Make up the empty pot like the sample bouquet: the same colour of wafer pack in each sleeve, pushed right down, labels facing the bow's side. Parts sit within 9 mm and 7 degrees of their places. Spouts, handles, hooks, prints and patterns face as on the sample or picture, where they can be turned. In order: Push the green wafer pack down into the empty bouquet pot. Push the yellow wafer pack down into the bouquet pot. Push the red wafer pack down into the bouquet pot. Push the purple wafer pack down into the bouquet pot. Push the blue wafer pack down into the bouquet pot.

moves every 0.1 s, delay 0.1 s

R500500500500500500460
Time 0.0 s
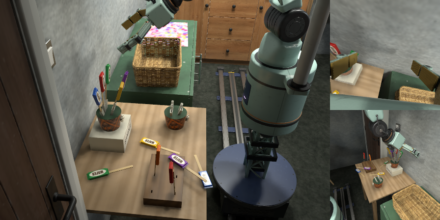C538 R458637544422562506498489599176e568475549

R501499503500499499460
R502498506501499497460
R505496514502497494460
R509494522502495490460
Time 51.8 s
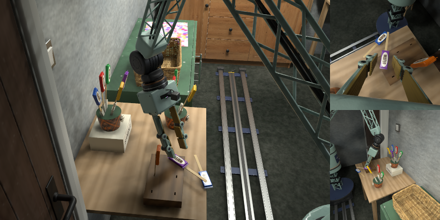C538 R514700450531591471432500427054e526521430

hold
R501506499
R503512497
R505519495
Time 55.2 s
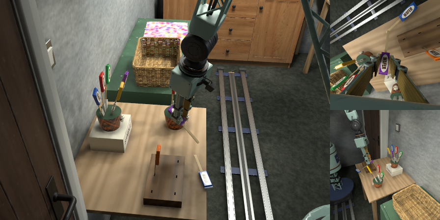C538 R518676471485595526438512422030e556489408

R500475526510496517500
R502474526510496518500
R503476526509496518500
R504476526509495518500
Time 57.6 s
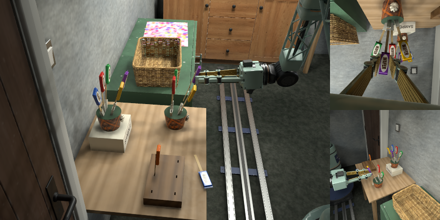C538 R541670523401512507491482402030e621549477

hold
R497504499500501499500
R496507499500501498500
R495510498
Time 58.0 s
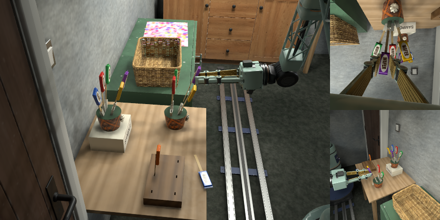C538 R540671522401513508490483402030e620548477

R496510499
R496512499
R496513498
R496515498
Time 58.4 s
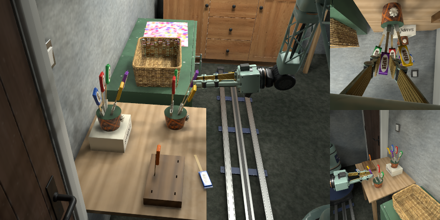C538 R538675522401514508489483402031e619551479

R495515498
R495512498
R496509498
R498505499
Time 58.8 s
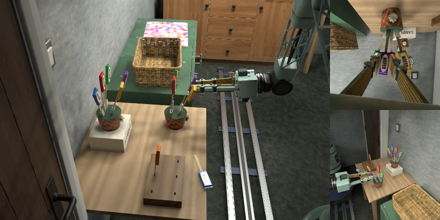C538 R537680521401513508489483402030e618555481

hold
hold
hold
R499501500500500499517
hold
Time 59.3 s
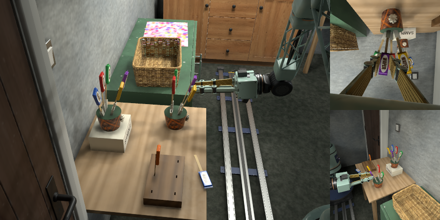C538 R537681521401513509489483402030e618556481

hold
hold
hold
hold
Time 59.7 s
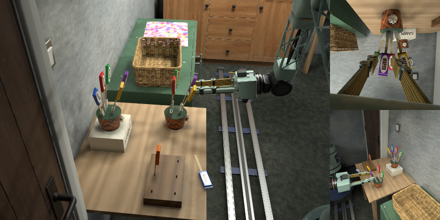C538 R536681521401514509489483402048e617556481

R504499499
R510498499
R521497498
R531496497
R531488490501499499506
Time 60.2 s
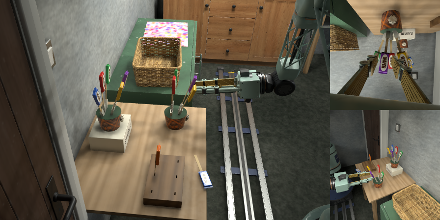C538 R541681520401514509489483402048e621555480

R518475479503497496500
R503464468505496493500
R493460461505496491500
R486462459505495490500
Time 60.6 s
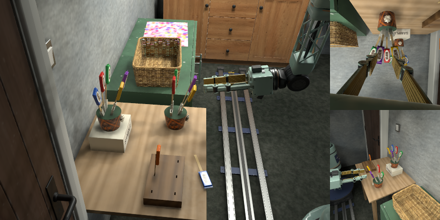C538 R549672513402518508490487401054e627543473

R478466457506494490500
R470473457506493491500
R465480456505492491500
R461488457504492491500
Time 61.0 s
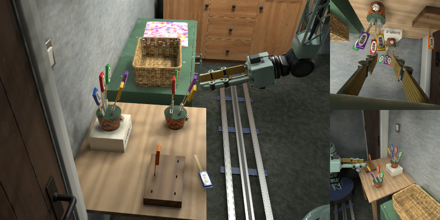C538 R541658496405531505493497400054e618519457

R459492457504492491500
R458496457504493491500
R458497457504493491500
R458499458504493491500
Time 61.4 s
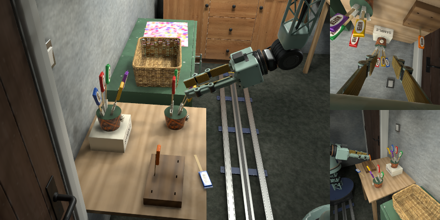C538 R525654478410543500502504400054e603505444

R458499459505493491500
R458500458505494491500
R459499458505494491500
R460500458504494491500
